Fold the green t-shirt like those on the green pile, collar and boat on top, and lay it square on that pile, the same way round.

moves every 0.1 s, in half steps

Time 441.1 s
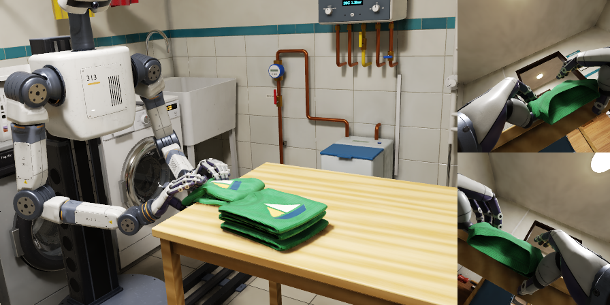C516 R472623571596517480517402496096t515488623i521606624m504606625r487607621l472604602e343626595 L484621598555524420487597520012t515468624i521441625m504440625r488446622l472444609e430620718

R504490496
R501490499
R500488500
R499486501
R497488500
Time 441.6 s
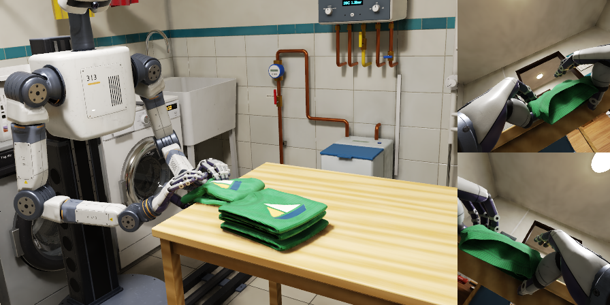C516 R473620570596518480517402496096t515488623i521606624m504606625r487607621l472604602e343626595 L484621598555524420487597520012t515468624i521441625m504440625r488446622l472444609e430620718

R496490501
R494492503
R493492507
R493494507
R494492505
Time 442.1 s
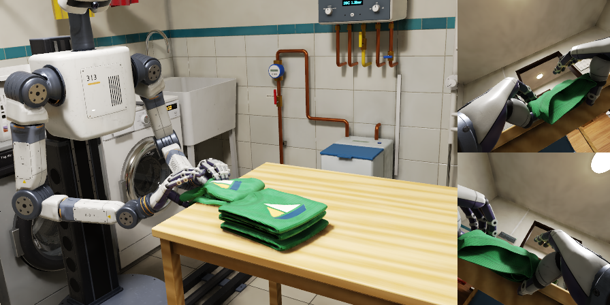C516 R471618571596518480517402496096t515488623i521606624m504606625r487607621l472604602e341626595 L484621598555524420487597520012t515468624i521441625m504440625r488446622l472444609e430620718

R496488501
R497488500
R499488501
R499488501
R500486500
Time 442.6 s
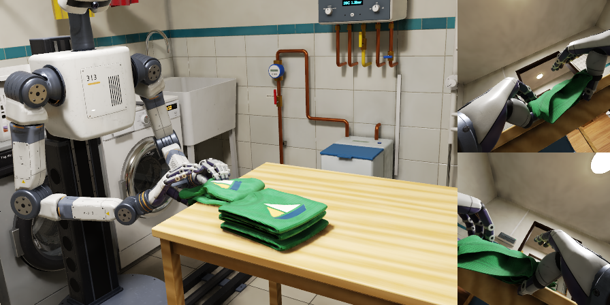C516 R471615572596518480517402496096t515488623i521606624m504606625r487607621l472604602e341626596 L484621598555524420487597520012t515468624i521441625m504440625r488446622l472444609e430620718

R500488500
R500488500
R500488500
R500488500
R500490500
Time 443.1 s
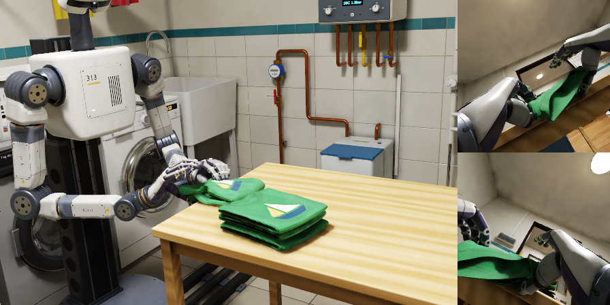C516 R471612572596518480517402496096t515488623i521606624m504606625r487607621l472604602e340626596 L484621598555524420487597520012t515468624i521441625m504440625r488446622l472444609e430620718

R500492500
R500494500
hold
hold
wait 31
Rt500511502i500491501m500495500r500494500l500497502
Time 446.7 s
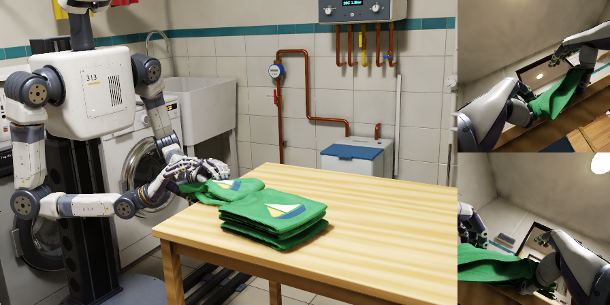C516 R471611572596518480517402496096t515488623i521605624m504606625r487607621l472604602e340626596 L484621598555524420487597520012t515467624i521441625m504440625r488446622l472444609e430620718

hold
Rt500509501i500493500m500495500r500494500l500496502
Rt500505500i500494500m500495500r500494500l501496502
Rt500504500i500494500m500495500r500494500
Rt500505500i500494500m500495500r500494500
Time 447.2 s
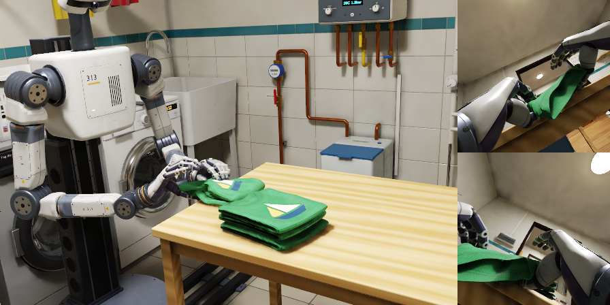C516 R471611572596518480517402496080t515500624i521592625m504598625r487596621l472599605e340626596 L484621598555524420487597520012t515467624i521441625m504440625r488446622l472444609e430620718

Rt500506500i500494500m500495500r500494500l500498501
Rt500505500i500494500m500495500r500494500l500497501
Rt500505500i500494500m500495500r500494500l500497501
Rt500505500i500494500m500495500r500494500l500498501
Ri500495500m500495500r500494500l500492502
